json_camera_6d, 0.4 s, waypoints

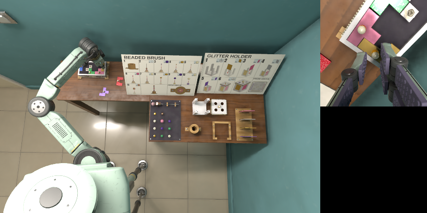R -354 -250 1274, -1 17 98, -60 -79 13, 19. Base. Camera 1296, 1 -18 -98
{"arm": {"position": [-0.354, -0.250, 1.274], "rotation": [-0.799, 0.590, -0.115, -0.601, -0.788, 0.131], "gripper": 0.019}, "base": [0.000, 0.000, 0.000]}

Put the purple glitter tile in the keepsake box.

{"arm": {"position": [-0.352, -0.190, 1.237], "rotation": [-0.431, 0.887, -0.164, -0.902, -0.425, 0.071], "gripper": 0.030}, "base": [0.000, 0.000, 0.000]}
